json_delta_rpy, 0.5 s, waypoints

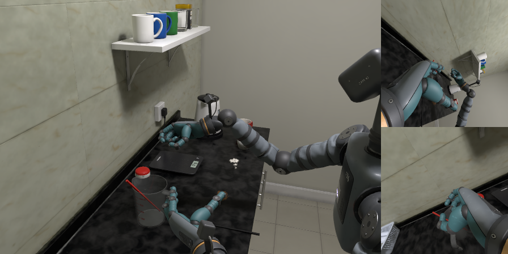R 623 -159 289, 44 76 -48, 87 -49 1, 13, tips 18 27 106, 18 67 108, 7 43 74, -10 40 66, -21 39 60. L 441 115 323, -2 -98 17, -99 5 16, 96, tips 15 12 123, 21 -106 124, 4 -106 125, -13 -107 122, -28 -104 102. Camera 283 708 752, 26 -88 -39, -96 -29 1

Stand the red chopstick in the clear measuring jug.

{"done": true}
